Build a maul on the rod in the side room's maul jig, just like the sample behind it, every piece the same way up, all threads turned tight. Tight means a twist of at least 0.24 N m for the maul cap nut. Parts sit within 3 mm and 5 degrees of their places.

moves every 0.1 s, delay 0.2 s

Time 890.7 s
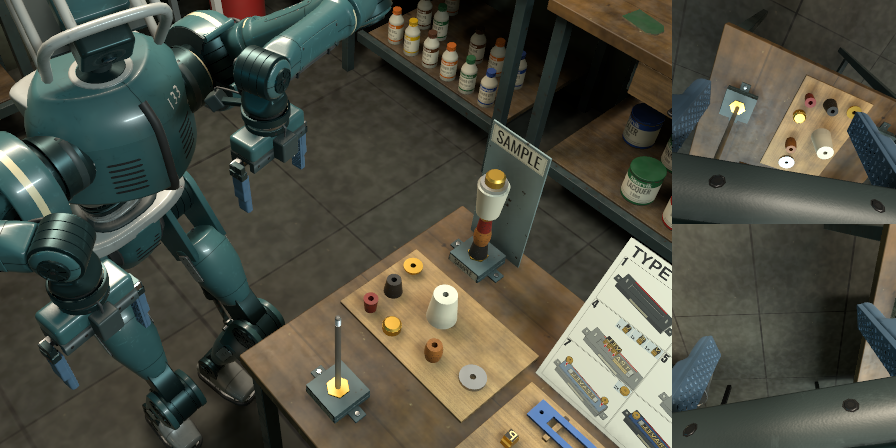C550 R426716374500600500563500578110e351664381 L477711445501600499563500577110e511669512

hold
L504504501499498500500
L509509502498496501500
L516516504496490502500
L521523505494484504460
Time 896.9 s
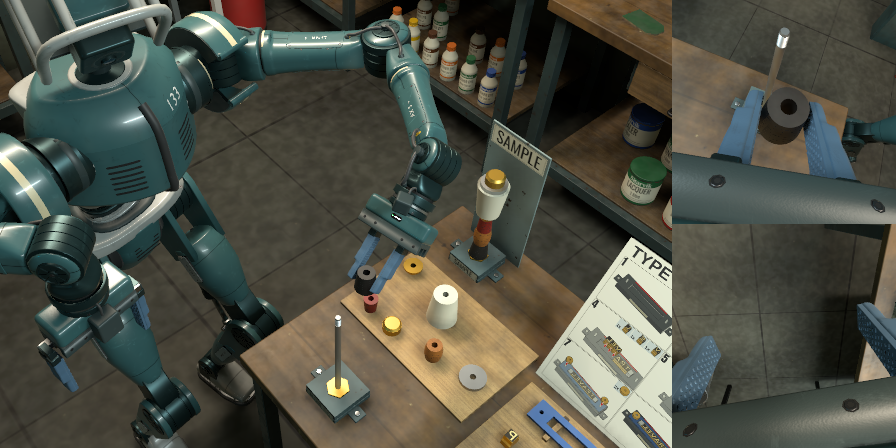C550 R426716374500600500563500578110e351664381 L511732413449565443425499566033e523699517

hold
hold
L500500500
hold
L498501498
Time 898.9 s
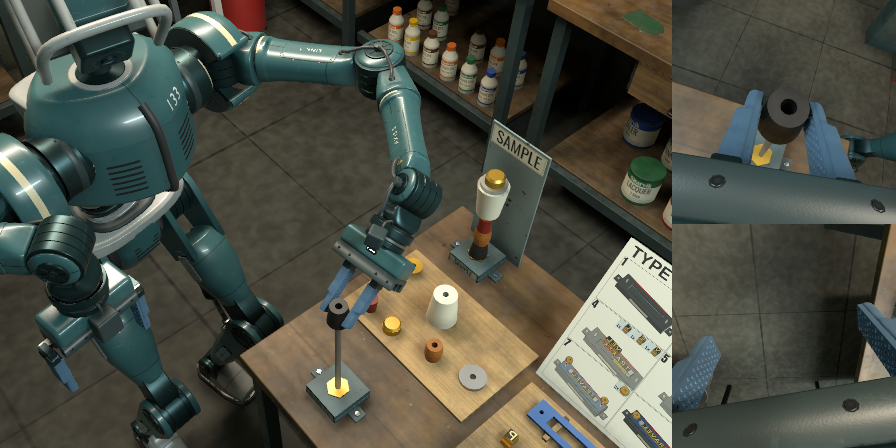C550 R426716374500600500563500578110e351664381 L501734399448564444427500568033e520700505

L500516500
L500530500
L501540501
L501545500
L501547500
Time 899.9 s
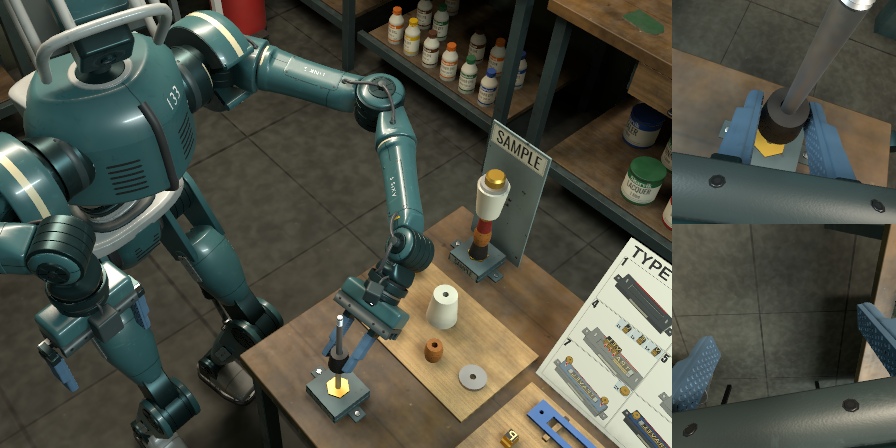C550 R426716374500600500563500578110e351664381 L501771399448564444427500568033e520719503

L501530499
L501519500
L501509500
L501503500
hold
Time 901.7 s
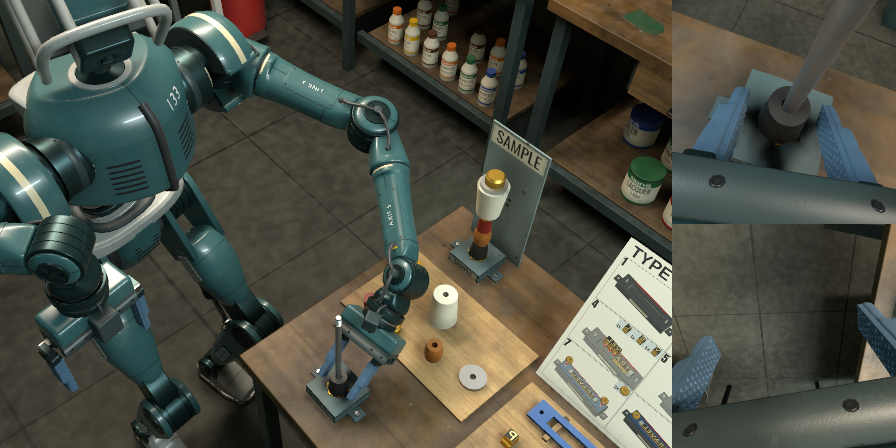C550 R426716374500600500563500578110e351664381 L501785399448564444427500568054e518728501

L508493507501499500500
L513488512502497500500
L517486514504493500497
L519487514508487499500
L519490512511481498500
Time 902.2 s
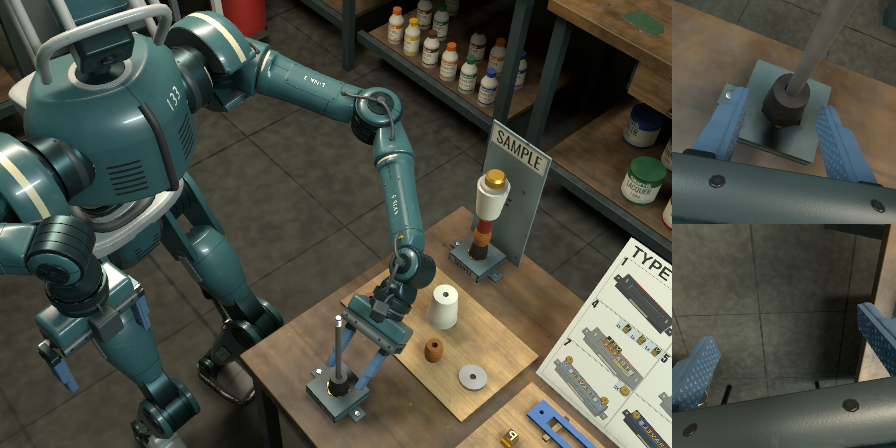C550 R426716374500600500563500578110e351664381 L507781404451566443423498564051e520724507

L518494509513475497500
L517498507514471497500
L517499507513470497500
L517500507511469496500e489446483
L518500507508468496500e480441473
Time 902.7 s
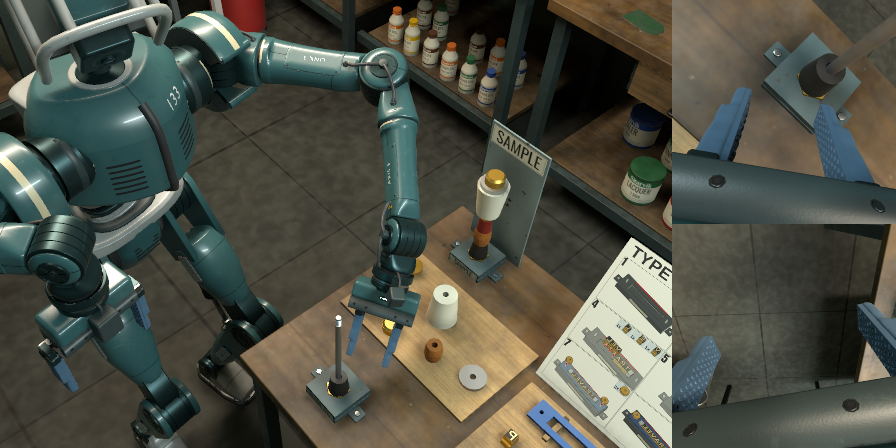C550 R426716374500600500563500578110e351664381 L517778409482581444403493521051e522703509

L518499507506469496500
L517499508504473497500e474460472
L514499507503477497500e484480484
L513500506502479497500e492493491
L515500506501476496500e496499494
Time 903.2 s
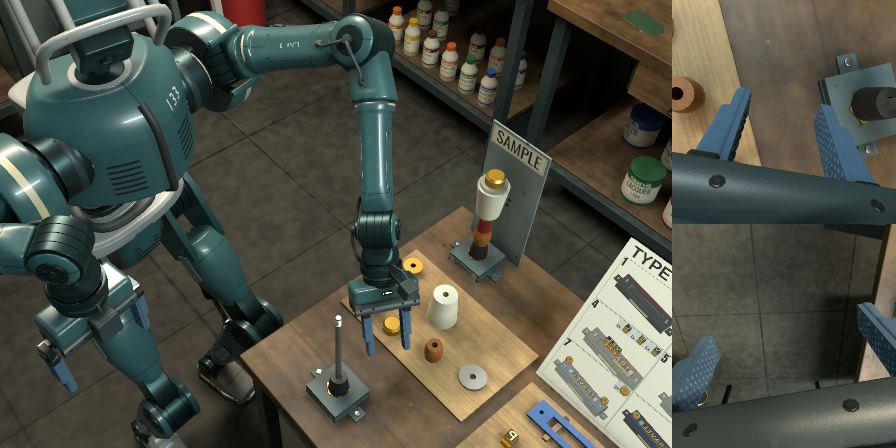C550 R426716374500600500563500578110e351664381 L525777412516586451405500470051e511679496

L516499506499473494500e502507497
L517499506497470493500e508516501
L519499506495469492500e511525501
L520500507494469491500e512532501
L519501507492470490500e510536498
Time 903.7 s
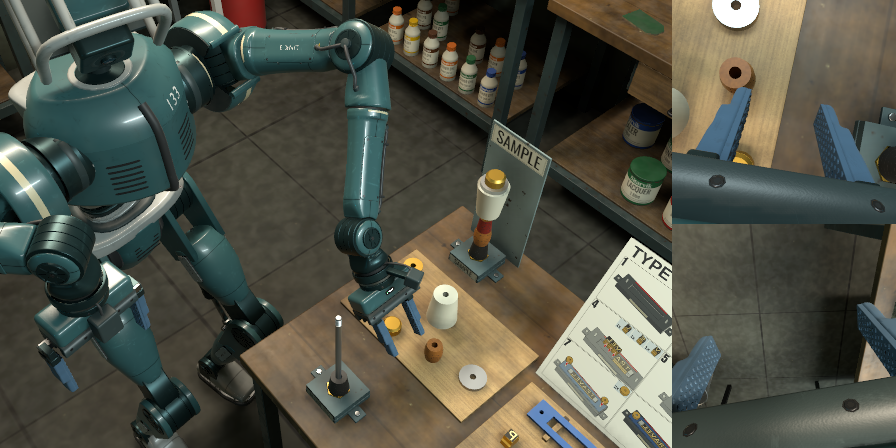C550 R426716374500600500563500578110e351664381 L534776416547580464432507427051e513685495

L517503507492472490500e505534493
L515505505492476490500e499525488
L511505503493483492500
L507504502496490495500
L503503502498495498500
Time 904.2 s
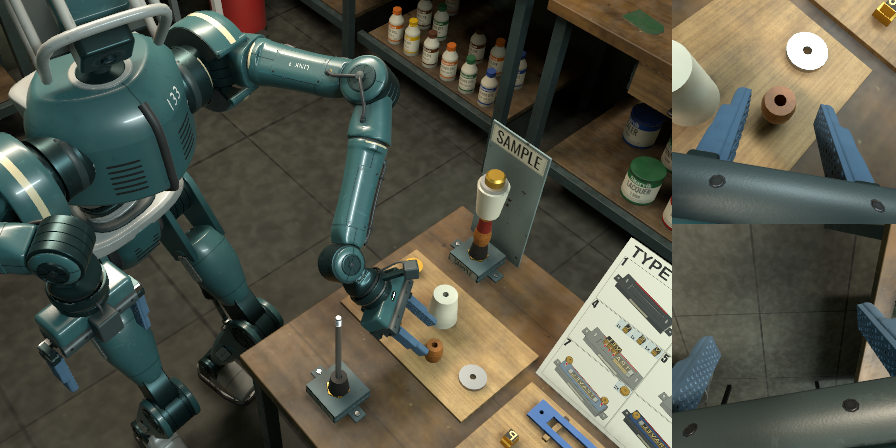C550 R426716374500600500563500578110e351664381 L543777418573566481473501404051e515700491

hold
hold
L502504499
L503508498
L505514497
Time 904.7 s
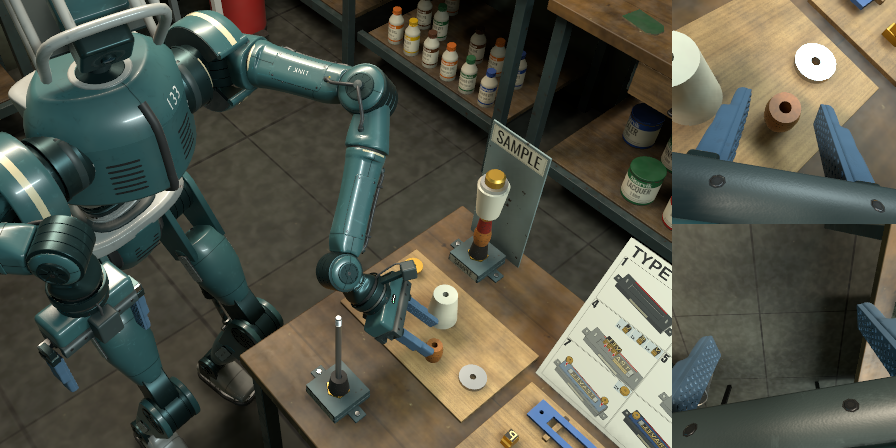C550 R426716374500600500563500578110e351664381 L544779419575564483478500403051e514702490

L506518497
L506517497
L505514498
L503510499
L502506500
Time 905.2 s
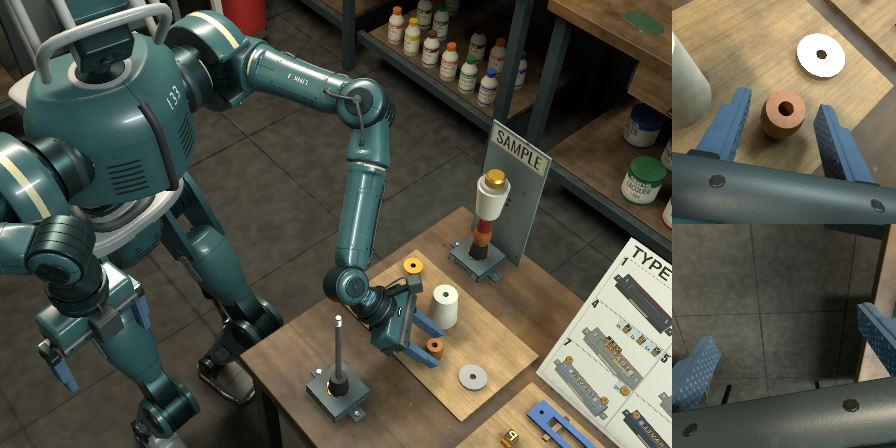C550 R426716374500600500563500578110e351664381 L547787417575564483478500403051e514708488

L501502500
hold
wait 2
L500500500500500500460
L500500500500500500460
L500500500500500500460
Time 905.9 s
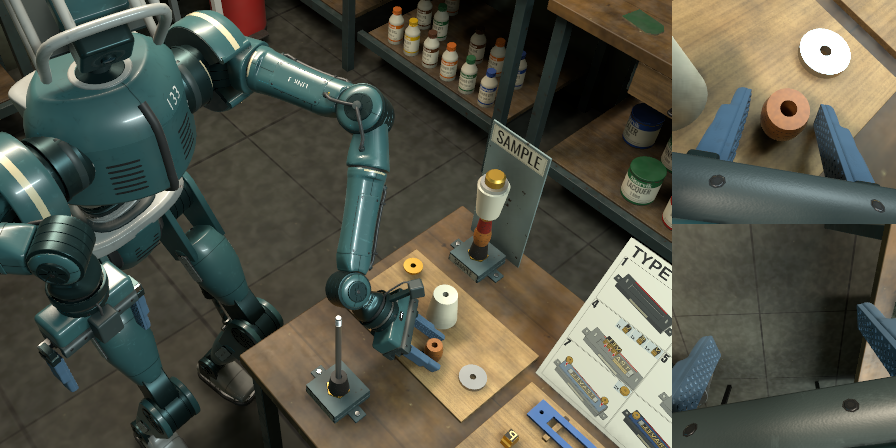C550 R426716374500600500563500578110e351664381 L547789417575564483477500403051e514709488

L500500500500500500460
L500500500500500500467
hold
L500497500
L499492500
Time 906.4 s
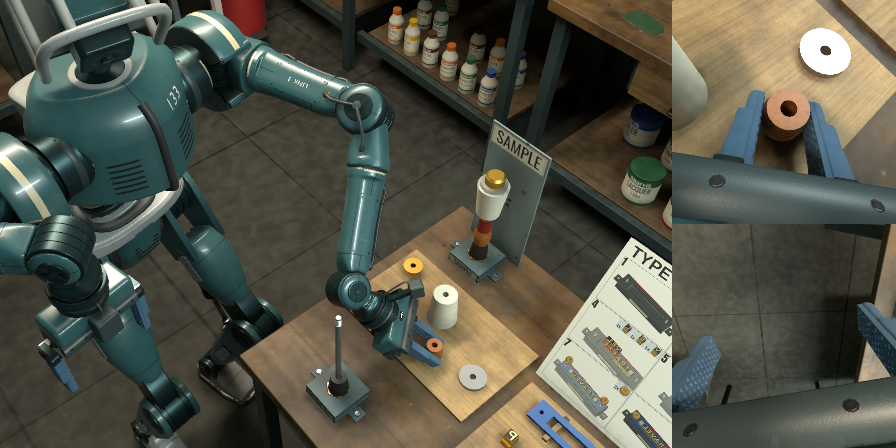C550 R426716374500600500563500578110e351664381 L547789417575564483477500403031e514709488

L495482499501504501500
L489471499502509502500e505473513
L482463499502516504500e507465521
L474458498503524505500e508461530
L468455497503529506500e506462534
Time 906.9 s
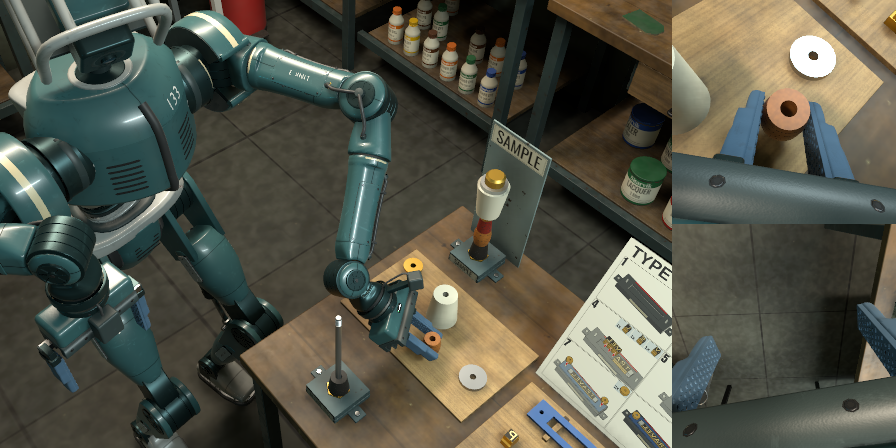C550 R426716374500600500563500578110e351664381 L544779417571566477468501405031e516699494

L465455496502532505500e504464537
L463455496500533504500e501469536
L461455496499533502500e499472535
L459454495497534501500e496476532
L459454493496534500500e495478529
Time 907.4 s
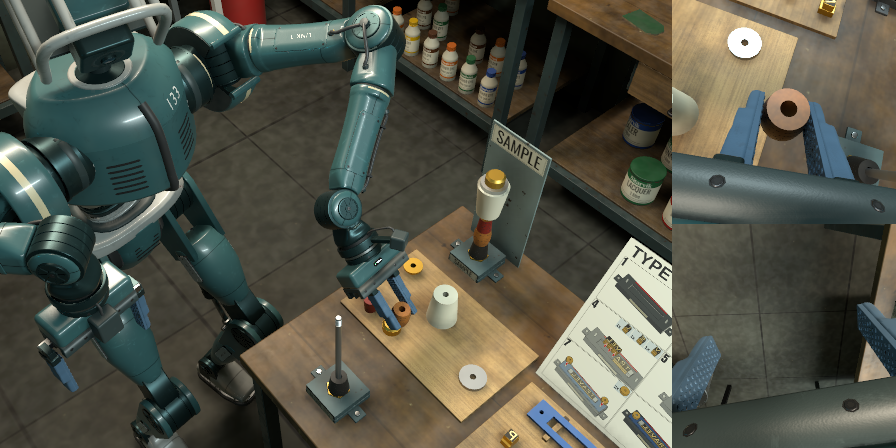C550 R426716374500600500563500578110e351664381 L526755415544572447422500437031e517680513

L462457492494531499500e494482522
L466462490494527498500
L473471491495521499500
L483481492496513499500
L492491495497506500500
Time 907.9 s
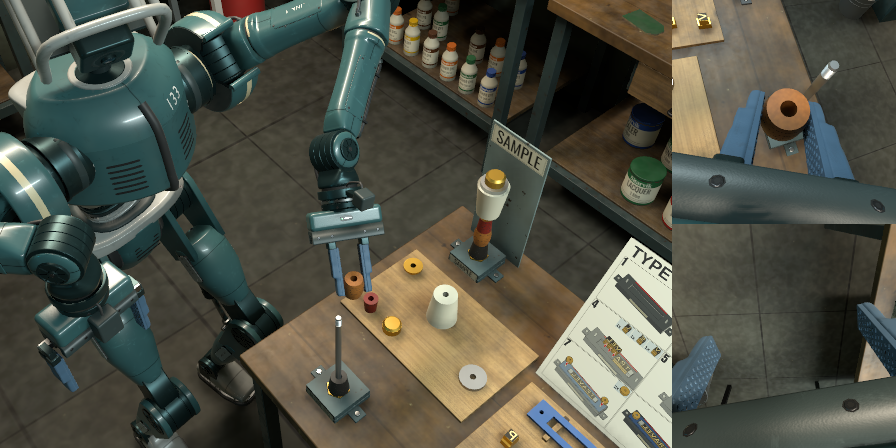C550 R426716374500600500563500578110e351664381 L506732412509567426401500488031e514671523

L497497498499502500500
hold
hold
hold
L500500496
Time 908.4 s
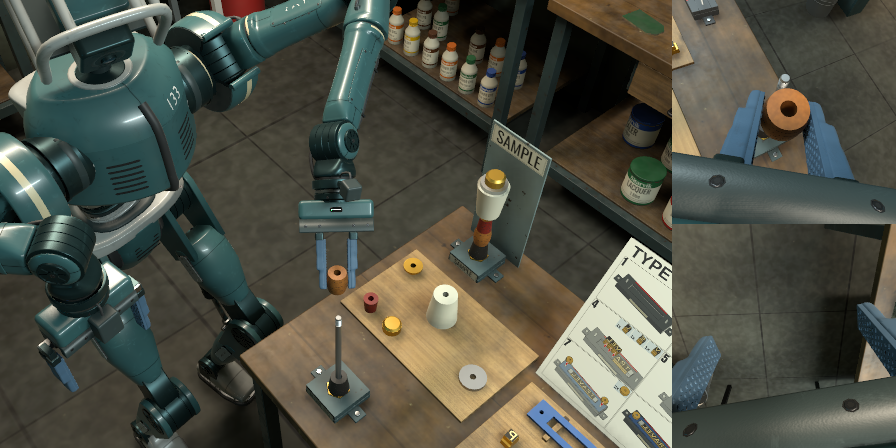C550 R426716374500600500563500578110e351664381 L502729410503564424400500496031e515672523

L500500490
L501500482501500500500
L501500477e496500478
L502501478e496500479
L501502483e498502483
L501503490500500501500e499503489
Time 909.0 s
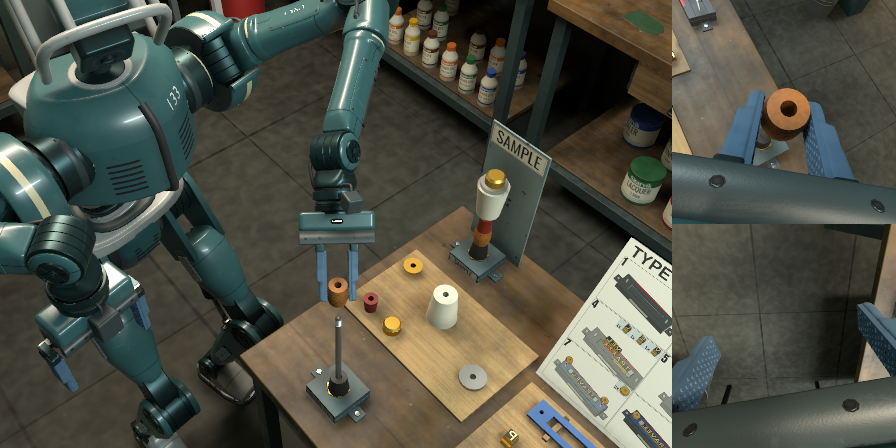C550 R426716374500600500563500578110e351664381 L503729402503565424400500496031e513672514

L501505496
L500506499500500500500
L500506500
L500505500
L500503500
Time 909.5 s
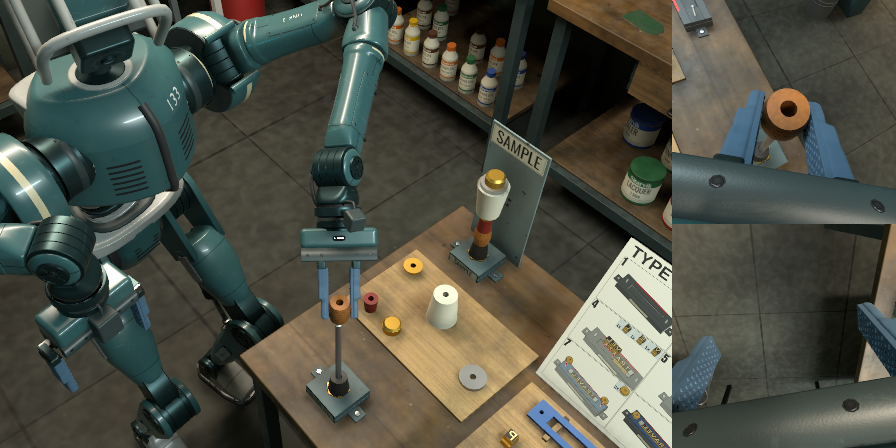C550 R426716374500600500563500578110e351664381 L503731398503565424400500496031e513673511

L500502500
hold
L500500500
hold
L500501500
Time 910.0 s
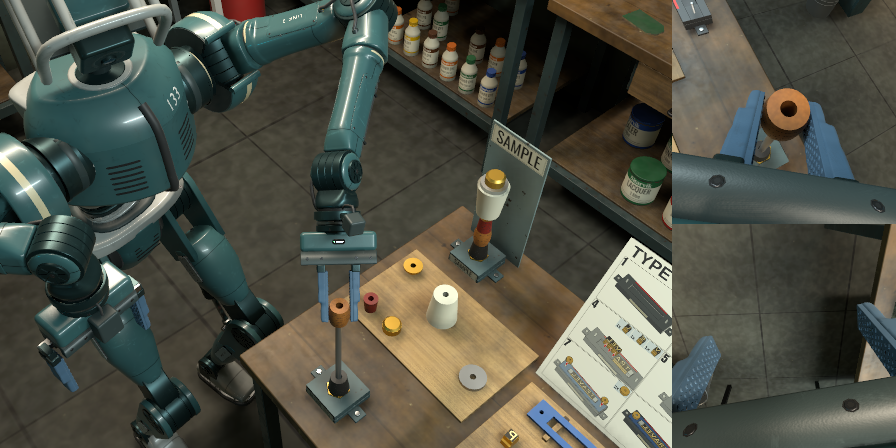C550 R426716374500600500563500578110e351664381 L503733398503565424400500496031e513673510

L500507500
L500516500
L500529500
L501541500
L501547500
L501548500
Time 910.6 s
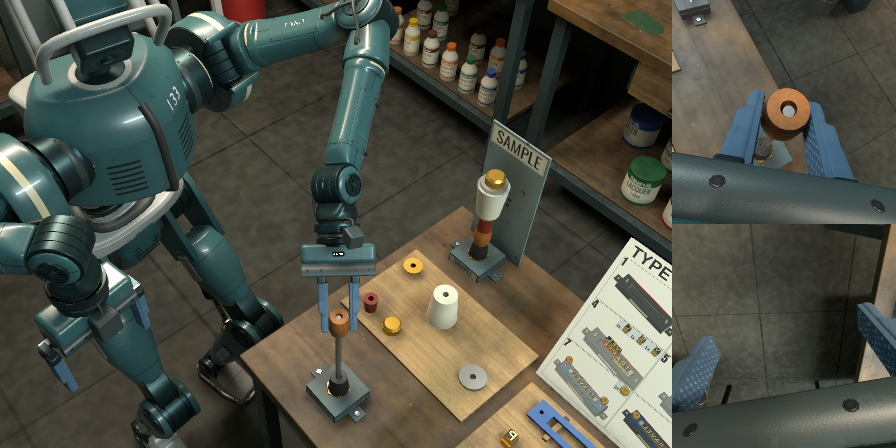C550 R426716374500600500563500578110e351664381 L503745398503565424400500496031e515679507

L500549501
L501547501e509542496
L501540500e505536495
L500531500e503527498
L500520500
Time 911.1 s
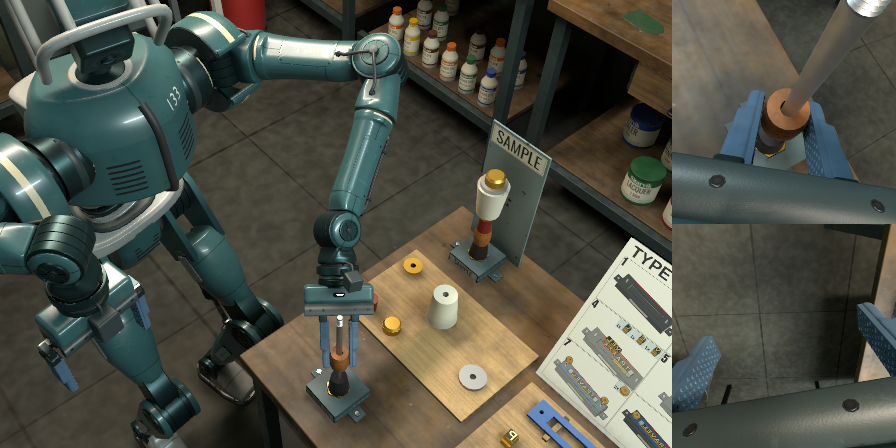C550 R426715374500600500563500578110e351664381 L503770398502565424400500496031e520700505

L501509500
L501503500
hold
hold
L500501500500500500520
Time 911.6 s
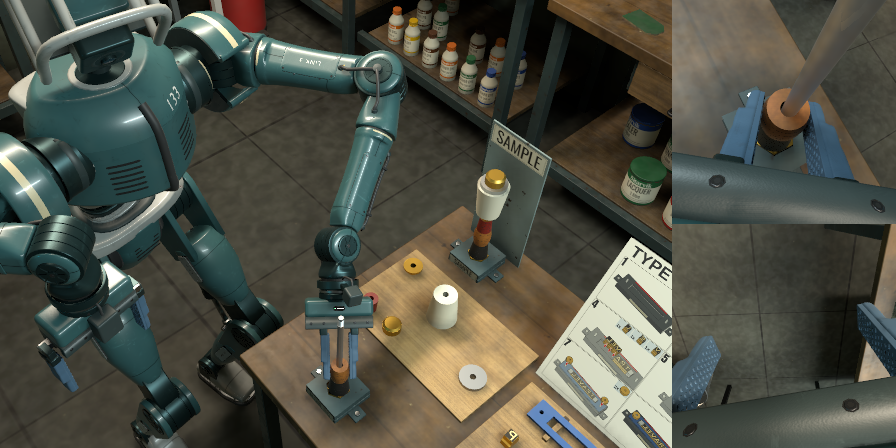C550 R426716374500600500563500578110e351664381 L503776398502565424400500497031e521705504

hold
hold
hold
L500499501
L500496504
L500493509501499500500
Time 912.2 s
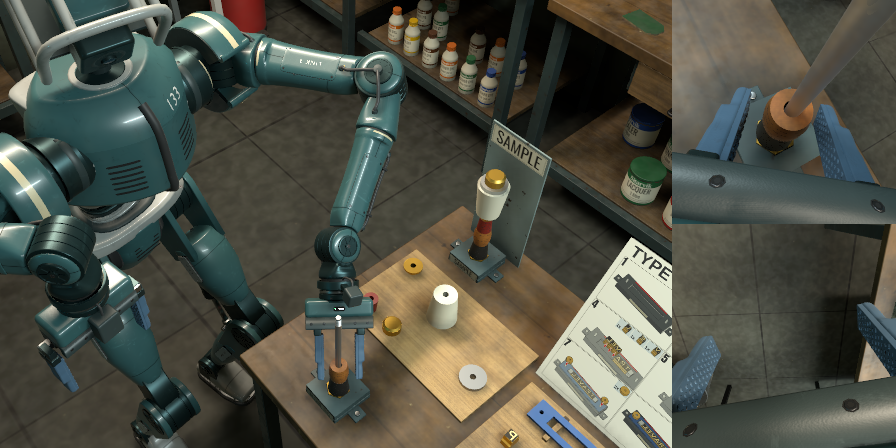C550 R426716374500600500563500578110e351664381 L503776398503565424400500496051e521706505

L500488517502498502500
L502485524504496505494
L505487529508491510500e499469515
L507491530513485514500e497466513
L509495529516481516500e498480511
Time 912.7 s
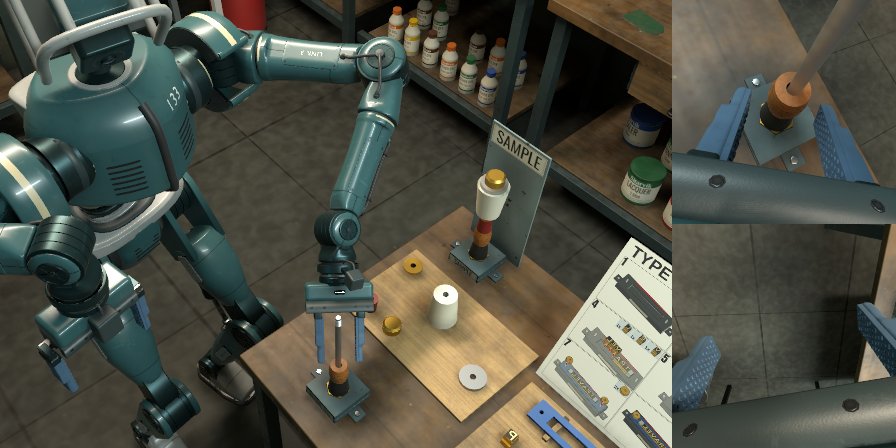C550 R426716374500600500563500578110e351664381 L504770407503569427401495491051e522697512

L509498529518479517500e499489510
L510500529519477517500
L511501529519475515500
L511502528519474513500
L512503528519474511500
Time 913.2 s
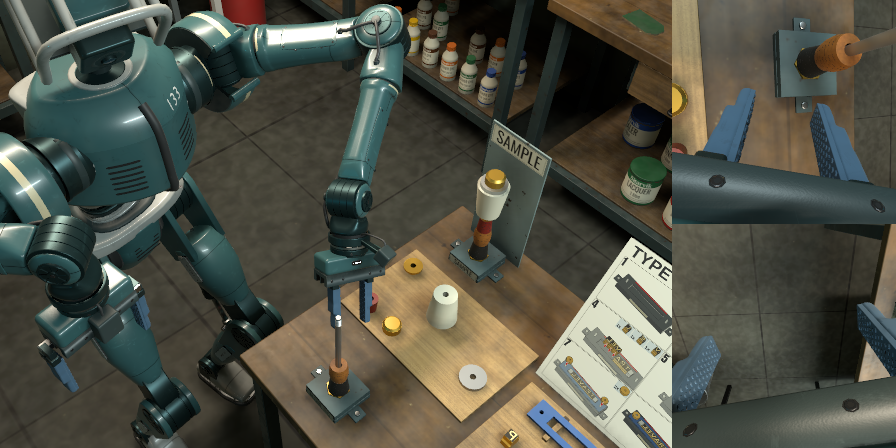C550 R426716374500600500563500578110e351664381 L509768423502588453417475450045e521689517

L512504528519473509500
L512505527519473507500
L511508525517475505500e496493490
L509510521515478503500e497496489
L506509514511484502500
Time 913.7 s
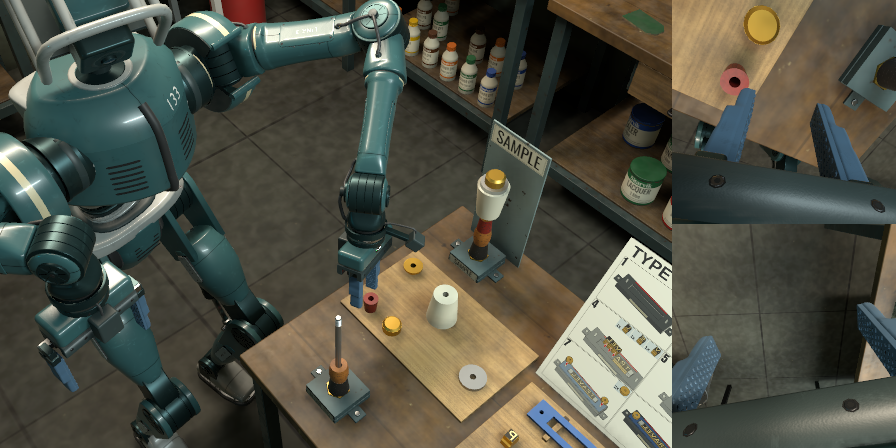C550 R426716374500600500563500578110e351664381 L516771438501599486458488410045e520686515

L503508509507491501500
hold
L500501501
hold
hold
